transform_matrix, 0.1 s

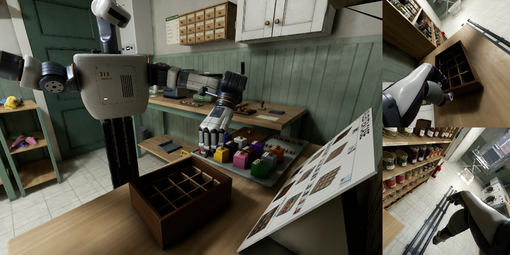R 444 -392 355, 0 0 -100, 42 -91 0, 96, tips 15 -12 123, 21 106 124, 4 106 125, -13 107 122, -28 104 102. L 573 169 131, 3 -3 -100, -37 93 -3, 14, tips 15 -26 125, 15 -67 125, 7 -43 75, -10 -40 66, -22 -39 60. Base. Camera 970 -127 376, -82 48 -32, 51 86 -1
right matrix: 0.908 0.419 0.000 0.444 0.419 -0.908 0.002 -0.392 0.001 -0.002 -1.000 0.355; gripper: 0.096; thumb: 0.015 -0.012 0.123; index: 0.021 0.106 0.124; middle: 0.004 0.106 0.125; ring: -0.013 0.107 0.122; little: -0.028 0.104 0.102
left matrix: -0.930 -0.367 0.028 0.573 -0.368 0.929 -0.026 0.169 -0.016 -0.034 -0.999 0.131; gripper: 0.014; thumb: 0.015 -0.026 0.125; index: 0.015 -0.067 0.125; middle: 0.007 -0.043 0.075; ring: -0.010 -0.040 0.066; little: -0.022 -0.039 0.060
base: 0.000 0.000 0.000

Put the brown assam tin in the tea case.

right matrix: 0.908 0.419 -0.001 0.444 0.419 -0.908 0.001 -0.392 0.000 -0.001 -1.000 0.355
left matrix: -0.887 -0.462 0.019 0.561 -0.462 0.887 -0.016 0.225 -0.009 -0.023 -1.000 0.131; gripper: 0.011; thumb: 0.015 -0.029 0.124; index: 0.016 -0.063 0.125; middle: 0.007 -0.043 0.074; ring: -0.010 -0.040 0.065; little: -0.021 -0.039 0.060
